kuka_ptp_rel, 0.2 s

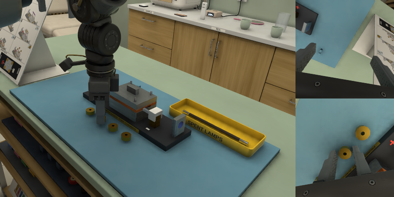R joints 107 20 -126 104 -57 9 -133, 512 -181 883, 0 0 -100, 82 57 0, 32. L joints 121 -7 -128 54 -76 48 146, 626 70 1098, 0 0 -100, 0 100 0, 110. Torso joints 713. Camera 50 -554 1258, 78 40 -48, 49 -87 7

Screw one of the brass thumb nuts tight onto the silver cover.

R: PTP_REL {A1 -0.32, A2 -0.12, A3 -0.09, A4 -0.23, A5 0.13, A6 -0.20, A7 -0.08}
